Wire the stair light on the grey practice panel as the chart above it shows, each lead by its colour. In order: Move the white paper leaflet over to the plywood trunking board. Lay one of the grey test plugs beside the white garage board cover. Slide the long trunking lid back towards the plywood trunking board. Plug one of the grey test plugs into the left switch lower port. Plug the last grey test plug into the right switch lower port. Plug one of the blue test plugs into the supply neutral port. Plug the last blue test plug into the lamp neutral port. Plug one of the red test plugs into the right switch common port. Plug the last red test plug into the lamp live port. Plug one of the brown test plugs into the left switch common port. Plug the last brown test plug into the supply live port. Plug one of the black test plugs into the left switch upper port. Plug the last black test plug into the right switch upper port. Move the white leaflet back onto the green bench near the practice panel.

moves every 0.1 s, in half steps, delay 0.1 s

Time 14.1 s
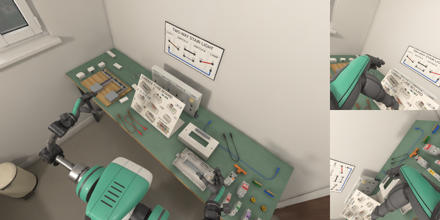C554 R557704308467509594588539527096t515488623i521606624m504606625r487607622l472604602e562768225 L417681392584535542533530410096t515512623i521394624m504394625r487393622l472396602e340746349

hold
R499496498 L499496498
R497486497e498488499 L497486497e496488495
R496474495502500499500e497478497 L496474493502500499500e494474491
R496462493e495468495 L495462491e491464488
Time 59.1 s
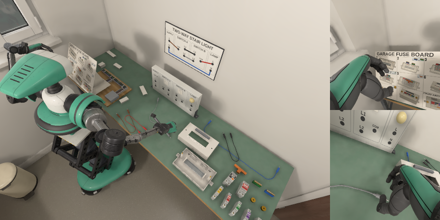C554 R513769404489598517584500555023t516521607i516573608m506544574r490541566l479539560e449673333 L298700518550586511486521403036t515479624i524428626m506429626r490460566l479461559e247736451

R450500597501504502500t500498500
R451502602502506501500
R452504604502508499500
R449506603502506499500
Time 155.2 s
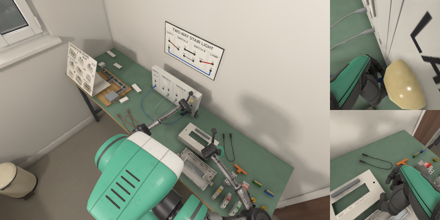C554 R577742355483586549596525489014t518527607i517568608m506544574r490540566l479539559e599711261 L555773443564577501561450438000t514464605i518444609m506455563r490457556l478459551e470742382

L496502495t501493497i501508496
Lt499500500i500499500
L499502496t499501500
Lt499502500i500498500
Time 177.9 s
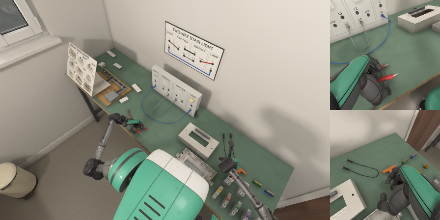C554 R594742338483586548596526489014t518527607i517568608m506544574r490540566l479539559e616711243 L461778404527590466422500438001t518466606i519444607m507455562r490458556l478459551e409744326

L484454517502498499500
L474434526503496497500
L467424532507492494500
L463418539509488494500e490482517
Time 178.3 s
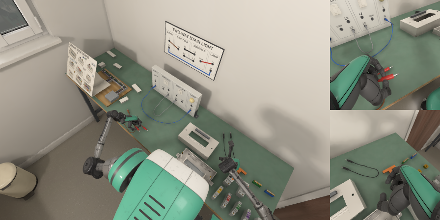C554 R594742338483586549596526489014t518527607i517568608m506544574r490540566l479539559e616711243 L457767408529590468423502436001t518466606i519444607m507455562r489457556l478458551e408741330

L462416542512484492500t501497498i501504498e490482517
L462414542514482492500t501498498
L465414540516480491500t501497498i501505498
L467414540518478491500t500498499i500504498
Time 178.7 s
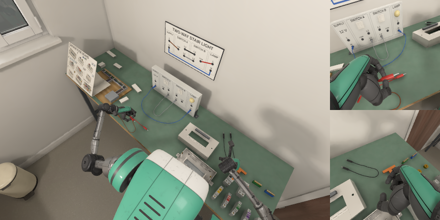C554 R594742338483586548596526489014t518527607i517568608m506544574r490540566l479539559e616712243 L449749418537591481432513428001t518465606i519444607m507455562r489457556l478458551e406738333

L471414539518478491500
L475410536518478491500
L480408532520478490500
L485406529521478492500
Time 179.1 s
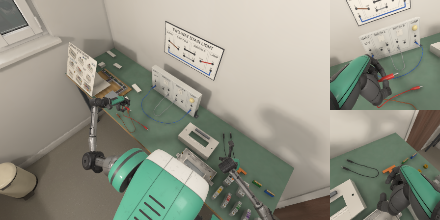C554 R594742338483586549596526489014t518527607i517568608m506544574r490540566l479539559e616712243 L443730426545589500446528420002t518466606i519444607m507455562r489457556l478458551e407737337

L490404525519478493500e496484516
L494402522519478493500e494480516
L497402519519480495500e495478518
L498402515517480495500
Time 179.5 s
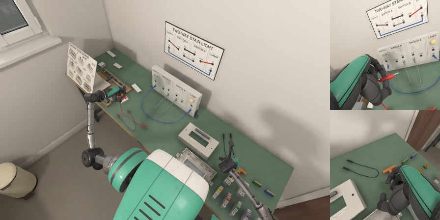C554 R594742338483586549596526489014t518527607i517568608m506544574r490540566l479539559e616711243 L442712432548586518459540418002t518466606i519444607m507455562r489457556l478458551e406734340

L501398512517480495500
L503398510517482495500
L504398507516484498500
L503406503512486499500
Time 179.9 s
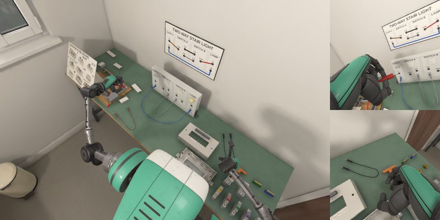C554 R594742338483586548596526489014t518527607i517568608m506544574r490540566l479539559e616711243 L442688436547580537474553419002t518466606i519444607m507455562r489457556l478458551e405726347

L502416501512488499500t500497498i501505497
L502434499510490499500t500498499i501504498
L500452500506494498500
L500474500
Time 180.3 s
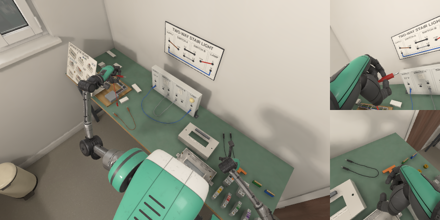C554 R594742338483586549596526489014t518527607i517568608m506544574r490540566l479539559e616711243 L442671436544577547481559422002t518466606i519444607m507455562r489457556l478458551e405720352

hold
hold
hold
hold
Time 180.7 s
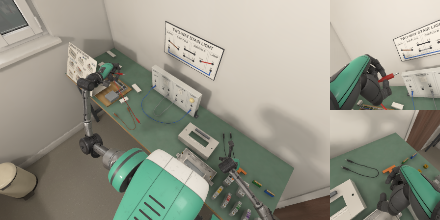C554 R594742338483586548596526489014t518527607i517568608m506544574r490540566l479539559e616711243 L442669436544576547481559422002t518466606i519444607m507455562r489457556l478458551e405719352

hold
hold
hold
Lt500496498i501505498
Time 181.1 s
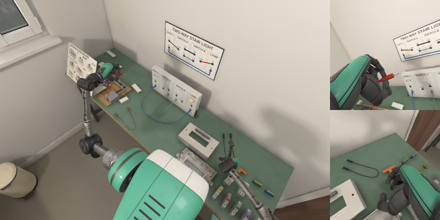C554 R594742338483586549596526489014t518527607i517568608m506544574r490540566l479539559e616711243 L442669436544576547481559422002t518466606i519444607m507455562r489457556l478458551e405719352

hold
hold
hold
hold
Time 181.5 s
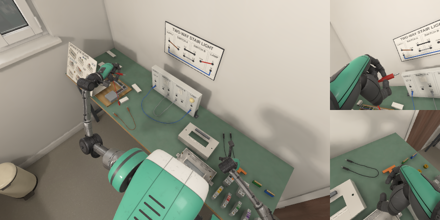C554 R594742338483586549596526489014t518527607i517568608m506544574r490540566l479539559e616711243 L442669436544576547481559422002t518466606i519444608m507455562r489457556l478458551e405719352

hold
hold
hold
hold
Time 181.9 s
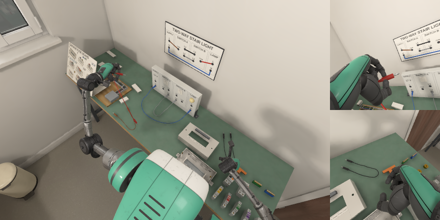C554 R594742338483586549596526489014t518527607i517568608m506544574r490540566l479539559e616711243 L442669436544576547481559422002t518466606i519444608m507455562r489457556l478458551e405719352

hold
hold
hold
hold
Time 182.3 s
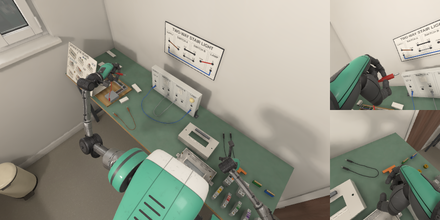C554 R594742338483586548596526489014t518527607i517568608m506544574r490540566l479539559e616711243 L442669436544576547481559422002t518466606i519444608m507455562r489457556l478458551e405719352

hold
hold
hold
hold
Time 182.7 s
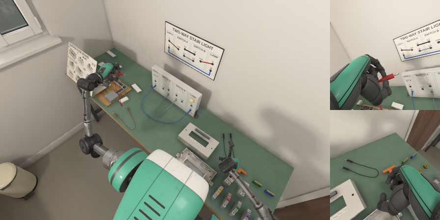C554 R594742338483586548596526489014t518527607i517568608m506544574r490540566l479539559e616711243 L442669436544576547481559422002t518466606i519444608m507455562r489457556l478458551e405719352

hold
hold
hold
hold
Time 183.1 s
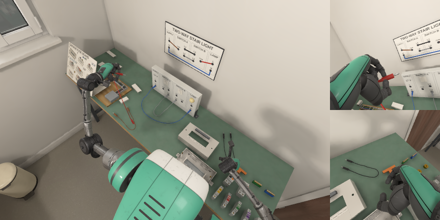C554 R594742338483586549596526489014t518527607i517568608m506544574r490540566l479539559e616711243 L442669436544576547481559422002t518466606i519444608m507455562r489457556l478458551e405719352

hold
hold
hold
hold
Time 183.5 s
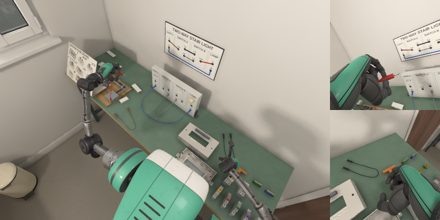C554 R594742338483586548596526489014t518527607i517568608m506544574r490540566l479539559e616711243 L442669436544576547481559422002t518466606i519444608m507455562r489457556l478458551e405719352

hold
hold
hold
hold
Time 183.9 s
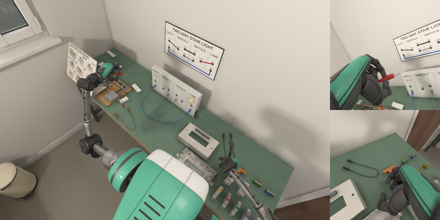C554 R594742338483586548596526489014t518527607i517568608m506544574r490540566l479539559e616711243 L442669436544576547481559422002t518466606i519444608m507455562r489457556l478458551e405719352

hold
hold
hold
hold
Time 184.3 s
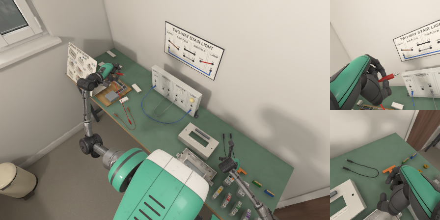C554 R594742338483586549596526489014t518527607i517568608m506544574r490540566l479539559e616711243 L442669436544576547481559422002t518466606i519444608m507455562r489457556l478458551e405719352

hold
hold
hold
hold
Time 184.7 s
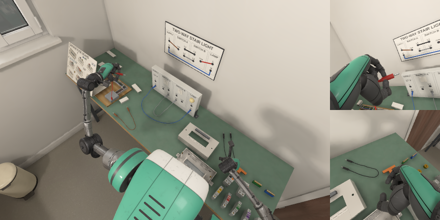C554 R594742338483586548596526489014t518527607i517568608m506544574r490540566l479539559e616711243 L442669436544576547481559422002t518466606i519444608m507455562r489457556l478458551e405719352

hold
hold
hold
hold
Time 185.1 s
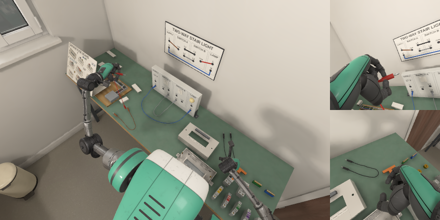C554 R594742338483586548596526489014t518527607i517568608m506544574r490540566l479539559e616711243 L442669436544576547481559422002t518466606i519444608m507455562r489457556l478458551e405719352

hold
hold
hold
hold
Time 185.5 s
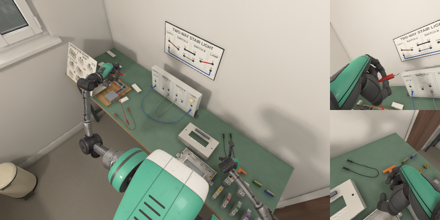C554 R594742338483586549596526489014t518527607i517568608m506544574r490540566l479539559e616711243 L442669436544576547481559422002t518466606i519444608m507455562r489457556l478458551e405719352

hold
hold
hold
hold
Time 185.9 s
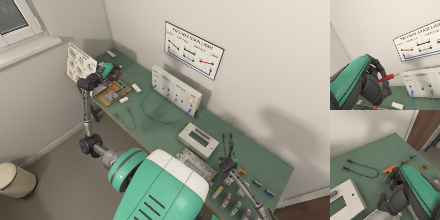C554 R594742338483586549596526489014t518527607i517568608m506544574r490540566l479539559e616711243 L442669436544576547481559422002t518466606i519444608m507455562r489457556l478458551e405719352

hold
hold
hold
hold
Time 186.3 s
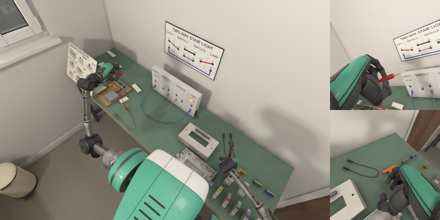C554 R594742338483586548596526489014t518527607i517568608m506544574r490540566l479539559e616711243 L442669436544576547481559422002t518466606i519444608m507455562r489457556l478458551e405719352

hold
hold
hold
hold
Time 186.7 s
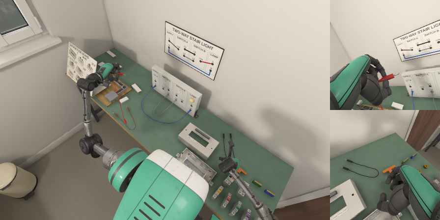C554 R594742338483586549596526489014t518527607i517568608m506544574r490540566l479539559e616711243 L442669436544576547481559422002t518466606i519444608m507455562r489457556l478458551e405719352

hold
hold
hold
hold
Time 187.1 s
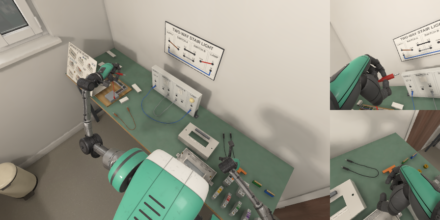C554 R594742338483586548596526489014t518527607i517568608m506544574r490540566l479539559e616711243 L442669436544576547481559422002t518466606i519444608m507455562r489457556l478458551e405719352

hold
hold
hold
hold
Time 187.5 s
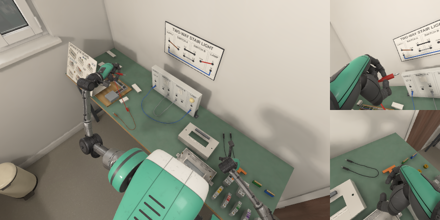C554 R594742338483586548596526489014t518527607i517568608m506544574r490540566l479539559e616711243 L442669436544576547481559422002t518466606i519444608m507455562r489457556l478458551e405719352

hold
hold
hold
hold
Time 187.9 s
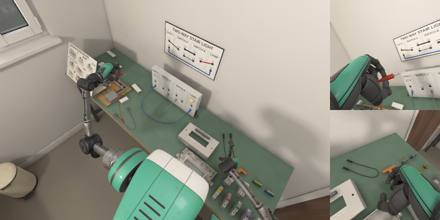C554 R594742338483586548596526489014t518527607i517568608m506544574r490540566l479539559e616711243 L442669436544576547481559422002t518466606i519444608m507455562r489457556l478458551e405719352

hold
hold
hold
hold
